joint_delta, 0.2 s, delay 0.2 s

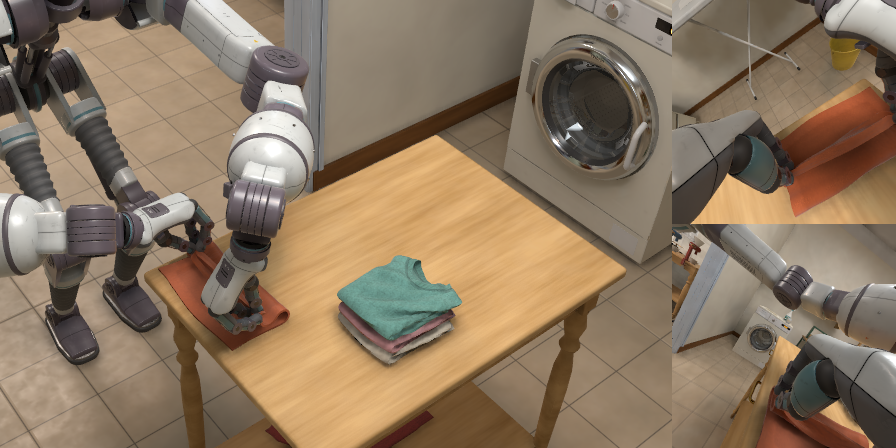R joints 100 51 -67 106 122 -51 -55, 682 -42 847, 0 44 -90, -1 90 44, 0, tips 21 47 153, 30 62 155, 6 61 153. L joints 120 6 -74 51 83 -91 -45, 896 -59 848, -1 44 -90, -1 90 44, 0, tips 22 -46 154, 31 -64 155, 4 -57 152. Torso joints 281. Base. Camera 1869 -675 2073, -58 48 -66, 62 79 3

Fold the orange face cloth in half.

R495502502499503500495500t506539482i498473486m501491495 L500493496492496499496501t505457480i497529486m503508495 B500500500
